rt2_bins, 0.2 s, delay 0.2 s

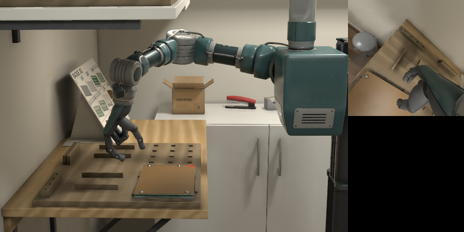R 520 34 113, -51 -2 -86, 86 -6 -50, 50, tips 15 13 124, 25 77 125, 7 79 126, -10 40 66, -21 39 59. Base. Camera 332 1579 571, 4 -97 -23, -100 -4 -1

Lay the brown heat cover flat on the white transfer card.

0 128 126 137 128 128 128 121 128 128 128 128 128 128 128 128 128 128 128 128 128 128 128 128 128 128
